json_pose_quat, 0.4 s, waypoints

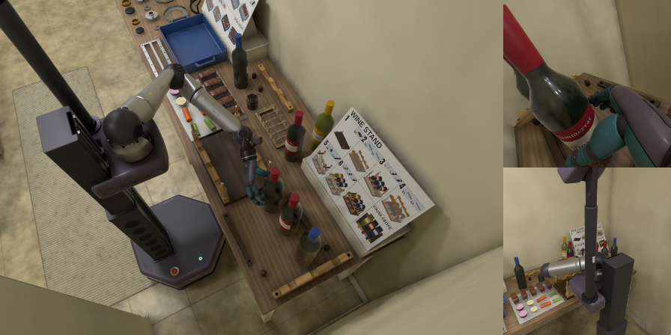R 442 -279 122, 45 -72 -53, -85 -53 0, 94, tips 15 -8 124, 21 99 126, 4 103 125, -13 103 122, -27 99 105. Base. Camera 165 -731 1255, 20 44 -87, 90 -45 -2
{"arm": {"position": [0.442, -0.279, 0.122], "rotation": [0.235, 0.764, -0.423, 0.427], "gripper": 0.094, "thumb": [0.015, -0.008, 0.124], "index": [0.021, 0.099, 0.126], "middle": [0.004, 0.103, 0.125], "ring": [-0.013, 0.103, 0.122], "little": [-0.027, 0.099, 0.105]}, "base": [0.000, 0.000, 0.000]}

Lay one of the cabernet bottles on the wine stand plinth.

{"arm": {"position": [0.453, -0.296, 0.116], "rotation": [0.234, 0.764, -0.422, 0.427], "index": [0.021, 0.102, 0.125], "middle": [0.004, 0.102, 0.125], "little": [-0.028, 0.101, 0.104]}}
